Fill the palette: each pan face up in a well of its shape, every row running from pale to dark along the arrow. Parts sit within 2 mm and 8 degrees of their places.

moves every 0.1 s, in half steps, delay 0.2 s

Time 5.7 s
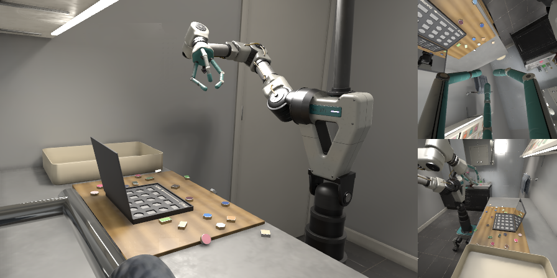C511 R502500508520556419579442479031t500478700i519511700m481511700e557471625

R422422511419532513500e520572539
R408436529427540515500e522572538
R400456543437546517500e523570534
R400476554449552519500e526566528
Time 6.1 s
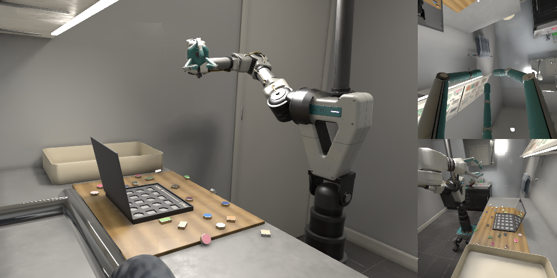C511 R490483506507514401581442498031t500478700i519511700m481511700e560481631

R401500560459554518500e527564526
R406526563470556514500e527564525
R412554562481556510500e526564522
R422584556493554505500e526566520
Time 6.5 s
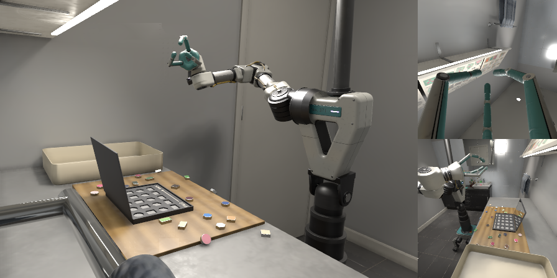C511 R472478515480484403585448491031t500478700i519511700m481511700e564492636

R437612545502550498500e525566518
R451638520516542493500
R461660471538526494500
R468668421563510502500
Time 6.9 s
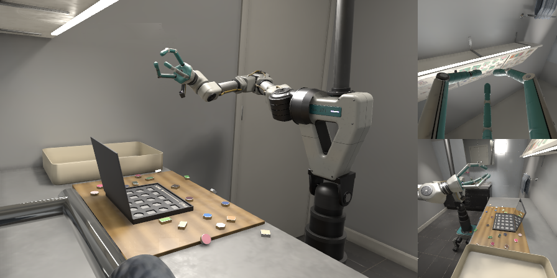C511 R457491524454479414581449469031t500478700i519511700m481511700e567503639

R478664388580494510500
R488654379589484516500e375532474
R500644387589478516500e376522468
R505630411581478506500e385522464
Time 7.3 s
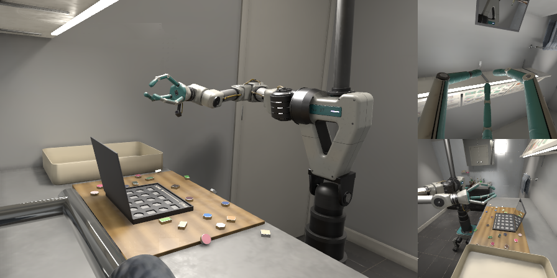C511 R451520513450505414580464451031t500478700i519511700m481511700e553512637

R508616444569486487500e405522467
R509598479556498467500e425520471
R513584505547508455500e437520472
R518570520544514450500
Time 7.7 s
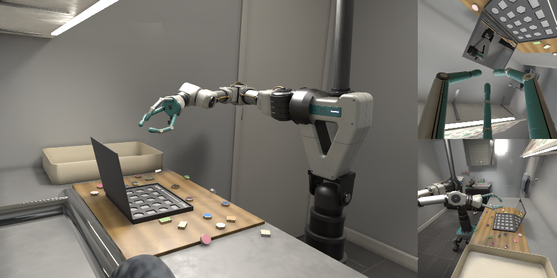C511 R451544500458541419585487449031t500478700i519511700m481511700e536515632

R525560528541516452500
R530550533543516454500
R534540538542514458500
R538530541541514462500
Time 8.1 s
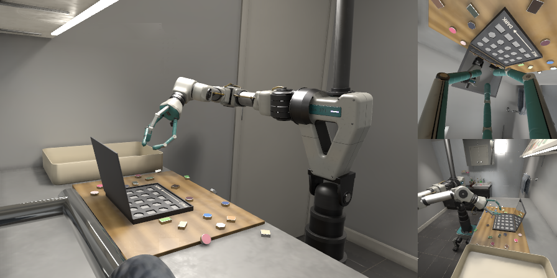C511 R454558505468569435577479440031t500478700i519511700m481511700e527517627

R539520546540512466500
R539512548540512468500
R539506548539510472500
R539498546538510476500
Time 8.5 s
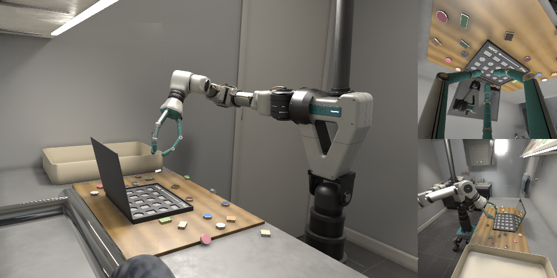C511 R461564513480587455568479429031t500478700i519511700m481511700e521517623

R535492545535508479500
R533488544535508481500
R530486541532506485500
R526482539529506488500
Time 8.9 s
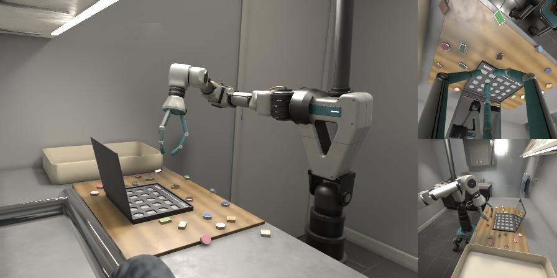C511 R467565522490596474561485422031t500478700i519511700m481511700e515517619

R525482536525504489500
R522480531523504491500
R519482527520504492500
R514484521515502495500
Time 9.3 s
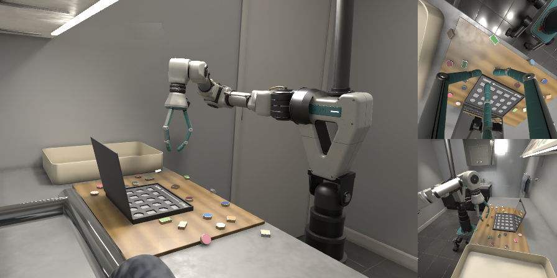C511 R471563530497599490558494419031t500478700i519511700m481511700e512517616

R511488517513502497500
R508490512
Re500490500
R506496501502500498500
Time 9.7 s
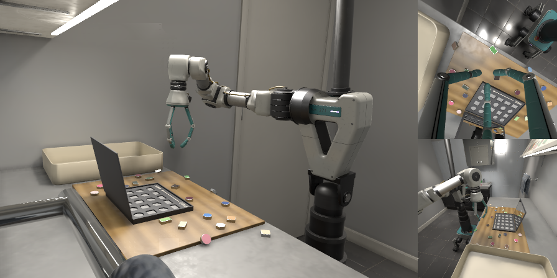C511 R473561534499600498556499417031t500478700i519511700m481511700e510517614

hold
hold
hold
hold
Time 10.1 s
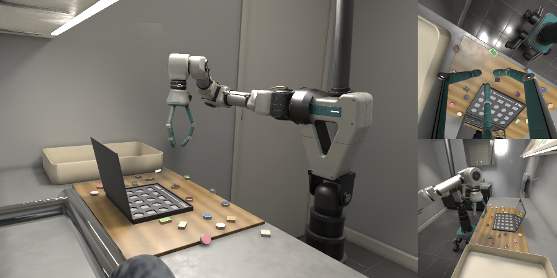C511 R473561534500600500556500417031t500478700i519511700m481511700e510516614

R503494495500496500500t500498500i502501500m498501500
R503496488500492500500
R503514476500484500500i501501500m499501500
R506538464500478500500e488500491
R508556453500468500500
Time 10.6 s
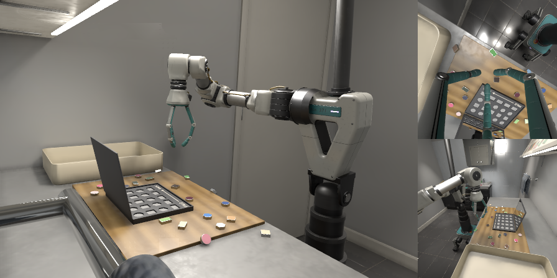C511 R473560534500600500558500419035t500476700i521512700m479512700e509516613

R508562446500460502500
R509568443500454502500
R509572441500452502500
R508574436500456500500
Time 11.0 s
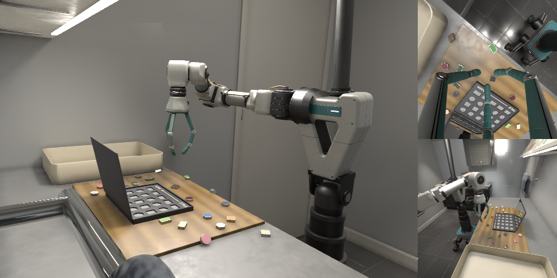C511 R474568527500600500570500428035t500476700i520512700m480512700e506516610

R510572437500460500500
R507566448500472500500
R506556464498482502500e487510483
R504534482498492502500
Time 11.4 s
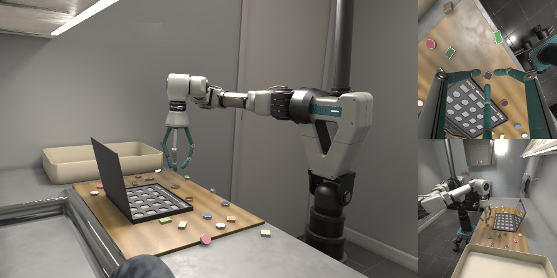C511 R475582516501600501587500450035t500476700i520512700m480512700e499520603

R504516491
hold
hold
hold
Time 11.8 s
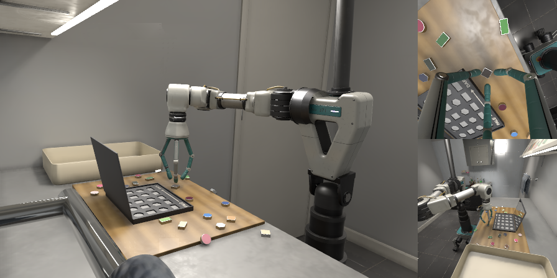C511 R475588513500600500589500455035t500476700i520512700m480512700e499520602

hold
R504518501500498500500
R504536501
R504542501
R502534500
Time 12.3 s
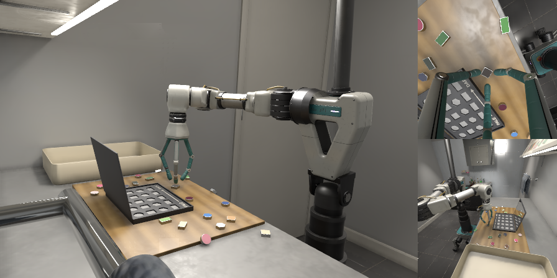C511 R475589513500600500590500455035t500476700i520512700m480512700e499521602

R502520498
hold
hold
R504502499500498500500
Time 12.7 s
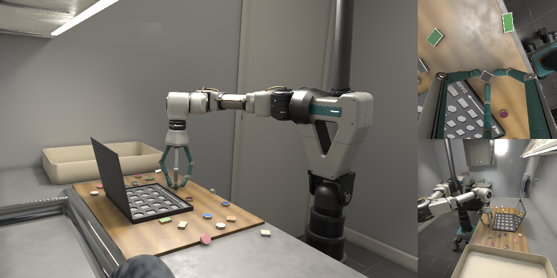C511 R475594513500600500590500456035t500476700i520512699m480512700e499522602

hold
hold
hold
R502500498
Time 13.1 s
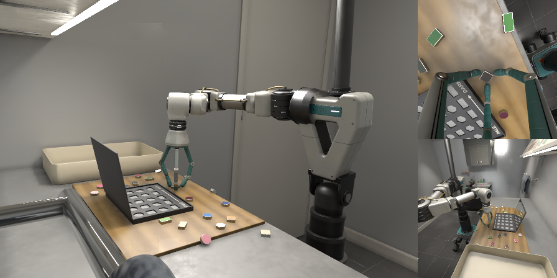C511 R476594513500600500590500456035t500476700i520512699m479512699e499522602

Rt500503500i498498500m502499500
R502498498t500505500i496497500m504498500
hold
R504498499500500500500t500502500i499500500m501500500
Rt500505498i495498498m505497498
Rt500507497i492496497m509495497
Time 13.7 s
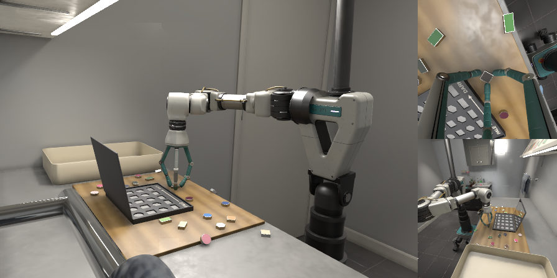C511 R475594513500600500590500456029t500479700i518510699m482510700e499522602

Rt500506498
Rt500505499i492496498
Ri491497498m508496498
Rm509497498
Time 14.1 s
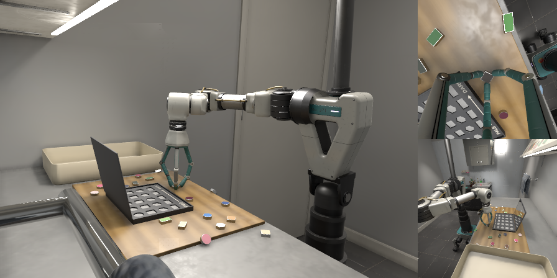C511 R476594513500600500590500456024t500483698i517508698m484509699e499522602

hold
hold
R493482494500504500500
R480466487500510500500i491498497
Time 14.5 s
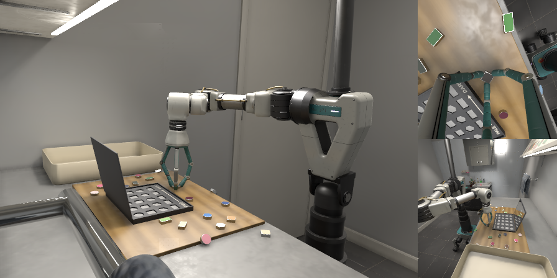C511 R476594513500600500590500456023t500484698i516508699m484509699e499522602

R453456471500520500500m510498497
R428458457500530500500t500502500
R410470445500540500500
R400482441502544500500i490498498e455496426
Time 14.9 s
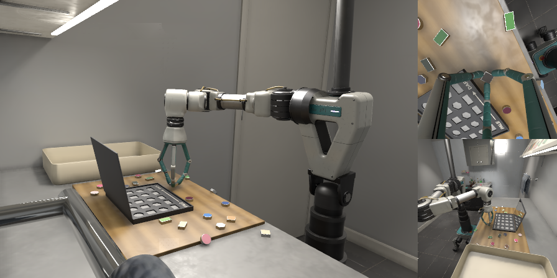C511 R471590511500600500587500450023t500484698i516508699m484509699e496521597

R397492438502548500500
R397496440502546502500
R402494443500542502500
R415494450500534502500
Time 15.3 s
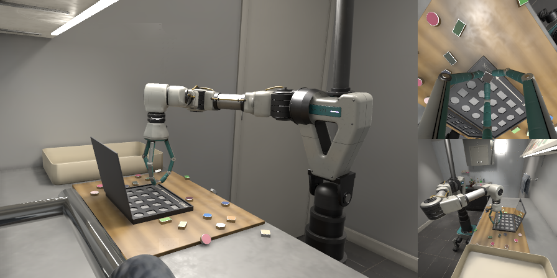C511 R455587501501600500572499431023t500484699i516509699m484509699e488521584

R435502461500524502500i490499497
R457512472500516502500t500501499
R477512485m510498497
Rt500501500
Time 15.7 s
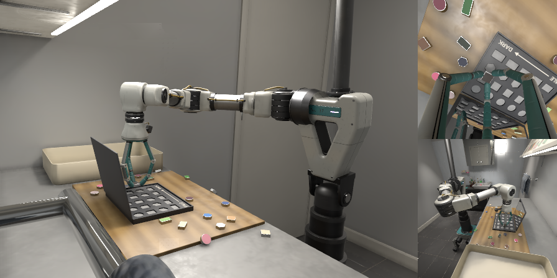C511 R441587493501600500558500419023t500484699i516509699m484509699e484522573

R498500498
hold
R502498498500500502500m510499497
hold
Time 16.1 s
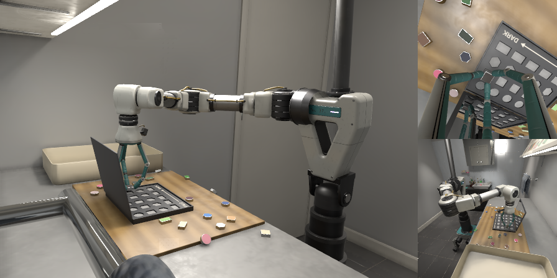C511 R439589492501600500556500417023t500483699i516509699m484509699e484522572

hold
R504506501500498500500
R502512500
R502516500500496500500
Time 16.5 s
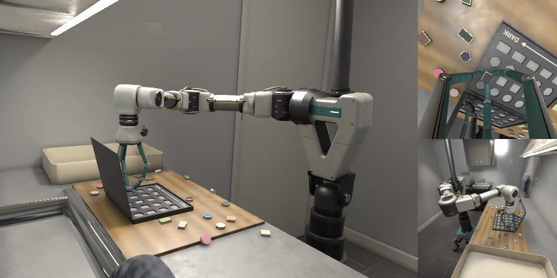C511 R439589492500600500556500417023t500484699i516509699m484510699e484522572

R502512498t500500499i493499498m507499498
R504508499t500500499i497500499m503500499
R504502499t500499500i501500500m499500500
Rt500499501i501501500m499501500
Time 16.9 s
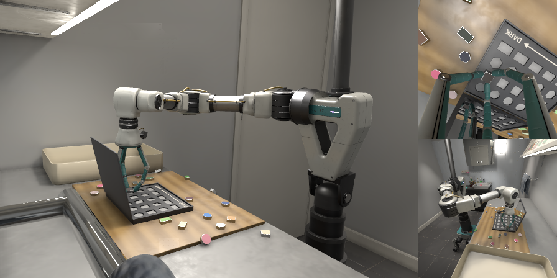C511 R439592492500600500558500418024t500483698i517509699m483510699e484523572

Rt500498501i502501500m498501500
Rt500497500i502502500m498502500
Rt500497500i503502500m497502500
hold
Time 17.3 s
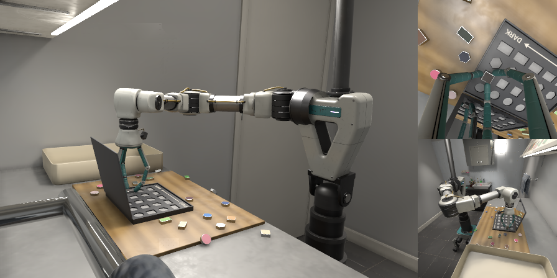C511 R439592492500600500558500418028t500481699i518510699m482510699e484523572

Ri502502500m498502500
R502496500
R502494500i501501501m499501501
R502488498
R502482498i499499500
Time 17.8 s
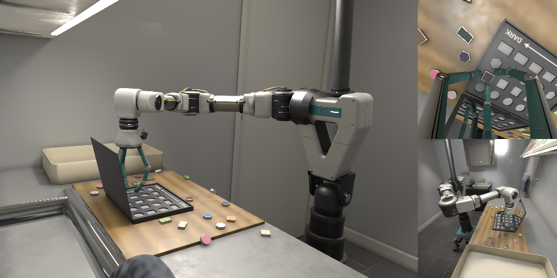C511 R439592492500600500558500418033t500479699i520512699m480512699e484523572

Rt500498500m501499500
hold
hold
Rt500499501i500500501
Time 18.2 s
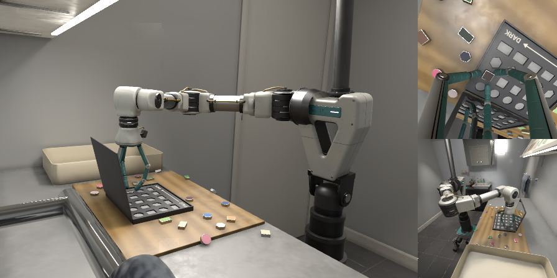C511 R439590492500600500558500418033t500479699i520512699m479513700e484523572

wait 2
R501486504t500503499i497498499m503498499e500490500
R497476514t500501500i499499500m501499500
R491474531t500501500
R486482544
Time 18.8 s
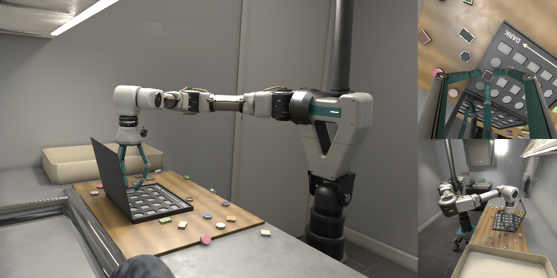C511 R438589492500600500558500418030t500478699i518510699m481511699e484521573

R480488553
R480490555500498500500
R480488553
R482488551
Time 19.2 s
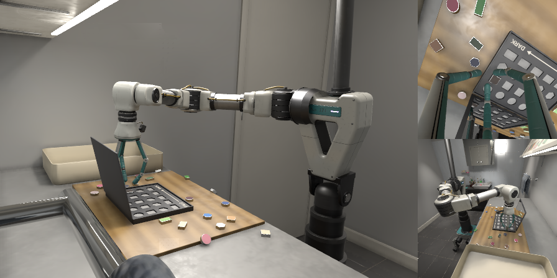C511 R435587500500600500558500418031t500478700i519511700m481511700e485521577

R487498540
R492508527
R497510514
hold
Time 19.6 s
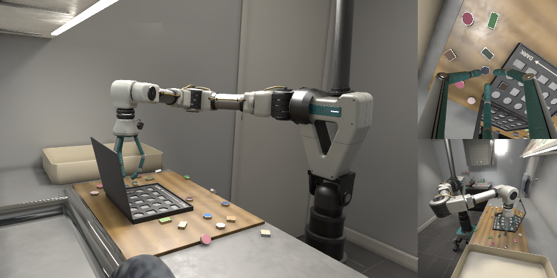C511 R432586507500600500558499419031t500478700i519511700m481511700e487521581

hold
hold
hold
R504518499
R504538499502498502500
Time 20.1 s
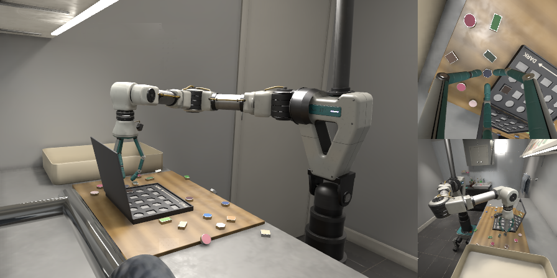C511 R432587508500600500558500419031t500478700i519511700m481511700e487521582

R504544499
R502534498
R502518500500500500500
hold
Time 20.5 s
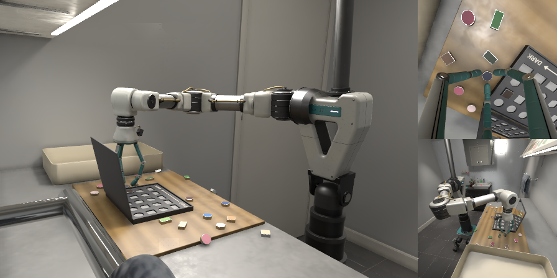C511 R432594508500600500559501419031t500478700i519511700m481511700e487523582

hold
Rt500503500i497498500m502499500
Rt500505500i495497500m504497500
Rt500505500m504497500
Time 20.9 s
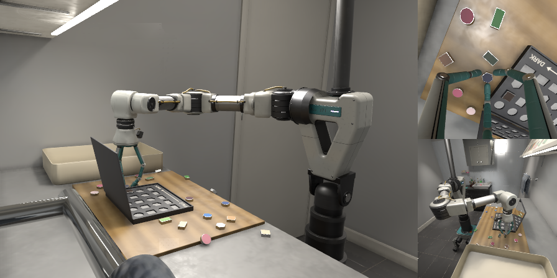C511 R432594508500600500559500419031t500479700i519511700m481511700e487524582

Rt500505500i495497500m504498500
Rt500505500i494497499m505498500
Rt500505500m505498500
Rt500503499m503498499
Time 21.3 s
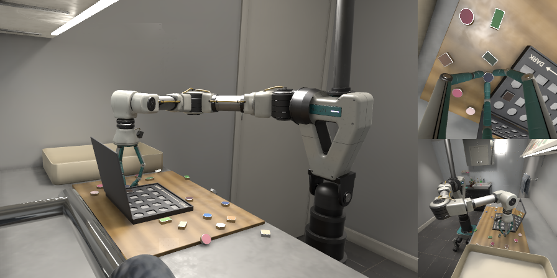C511 R432594508500600500559500419023t500485700i518510700m485509700e487524582

Rt500506497i489494496m508494496
Rt500507497m509494496
Rt500506498
Rm508494497
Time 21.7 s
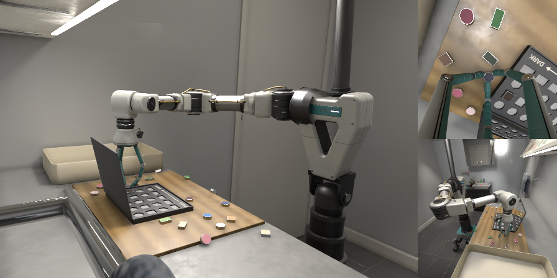C511 R432594508500600500559500419020t500486699i517510699m486508699e487524582

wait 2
R507480495
R516464491500496502500e498484500
R534454477500490502500
R551458464500486500500
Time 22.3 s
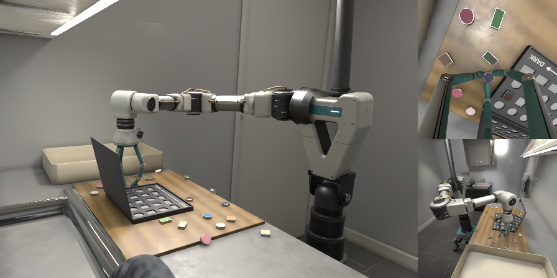C511 R432594508500600500559500419020t500486699i517510699m486508699e487523582

R564468453500484500500
R565478449500486500500
R555494457500490500500
R539508470
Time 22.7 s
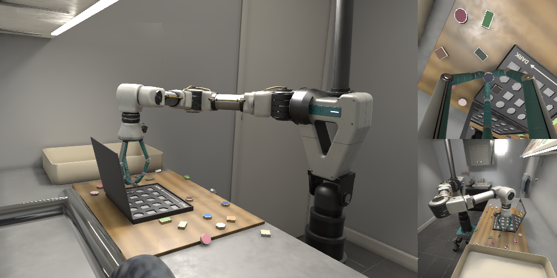C511 R440588502499600500565500424020t500486699i517509699m486508699e487521581

R522512482
R512508490500498498500
hold
hold
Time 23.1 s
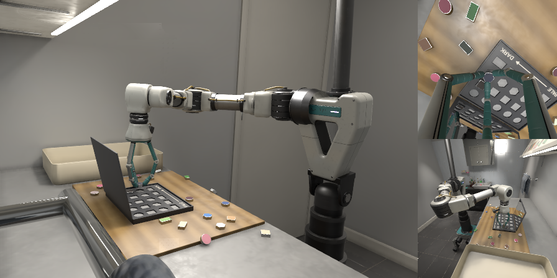C511 R445589497499600500567501426020t500486699i517509699m486508699e486522580

hold
hold
R502506500500498500500
R502516500500496502500
R502518500
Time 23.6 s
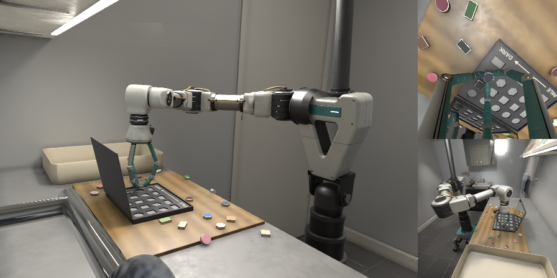C511 R446589497500600500568500427020t500486699i517509699m486508699e486522580

R502514500t500505499i493496498m506496498
R504506499t500502499i498499499m502499499
R504502499t500499500i501500500m499500500
Rt500499500i501501500m499501500
